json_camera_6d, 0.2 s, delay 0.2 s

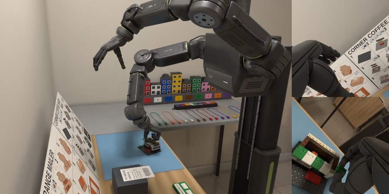R 31 217 1209, -1 96 28, 90 -12 41, 6, tips 15 25 91, 15 49 92, 5 37 54, -8 35 49, -18 35 44. L -131 -110 927, -1 96 29, 96 -7 27, 81, tips 13 10 103, 18 -89 104, 3 -90 105, -11 -90 102, -24 -88 86. Base. Camera 1412, 1 -96 -29
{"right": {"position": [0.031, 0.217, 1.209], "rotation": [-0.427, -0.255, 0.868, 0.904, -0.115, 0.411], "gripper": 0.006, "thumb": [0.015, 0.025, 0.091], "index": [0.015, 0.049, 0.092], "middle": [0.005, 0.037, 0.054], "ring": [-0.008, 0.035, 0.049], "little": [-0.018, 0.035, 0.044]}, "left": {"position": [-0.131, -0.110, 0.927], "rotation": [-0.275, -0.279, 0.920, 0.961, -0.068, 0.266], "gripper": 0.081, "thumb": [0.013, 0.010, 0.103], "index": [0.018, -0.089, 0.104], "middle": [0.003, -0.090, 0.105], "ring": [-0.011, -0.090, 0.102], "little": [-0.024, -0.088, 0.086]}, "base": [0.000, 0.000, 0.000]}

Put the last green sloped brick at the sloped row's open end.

{"right": {"position": [0.030, 0.218, 1.211], "rotation": [-0.468, -0.256, 0.846, 0.884, -0.123, 0.452], "gripper": 0.000, "thumb": [0.015, 0.028, 0.089], "index": [0.016, 0.045, 0.090], "middle": [0.005, 0.037, 0.054], "ring": [-0.008, 0.034, 0.049], "little": [-0.018, 0.034, 0.044]}, "left": {"position": [-0.131, -0.110, 0.927], "rotation": [-0.275, -0.278, 0.920, 0.961, -0.068, 0.266], "gripper": 0.081, "thumb": [0.013, 0.010, 0.103], "index": [0.018, -0.089, 0.104], "middle": [0.003, -0.090, 0.105], "ring": [-0.011, -0.090, 0.102], "little": [-0.024, -0.088, 0.086]}, "base": [0.000, 0.000, 0.000]}
